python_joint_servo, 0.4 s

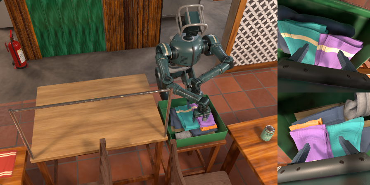R joints 84 18 -82 52 92 -93 -140, 588 -131 805, -11 13 -99, -11 -99 -12, 88. L joints 99 -7 -105 76 92 -76 76, 459 -112 806, 19 1 -98, 12 99 3, 88. Torso joints 255. Base. Camera 1594 -974 2242, -68 25 -69, 33 94 1
right.servo_j([1.474, 0.314, -1.426, 0.903, 1.599, -1.628, -2.446])
right.gripper.move(0.088)
left.servo_j([1.728, -0.121, -1.825, 1.327, 1.601, -1.331, 1.321])
left.gripper.move(0.088)
torso.move(0.255)
base.move(0.000, 0.000, 0.000)

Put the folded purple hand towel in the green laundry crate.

right.servo_j([1.475, 0.316, -1.430, 0.903, 1.595, -1.634, -2.448])
left.servo_j([1.726, -0.126, -1.819, 1.321, 1.601, -1.327, 1.322])
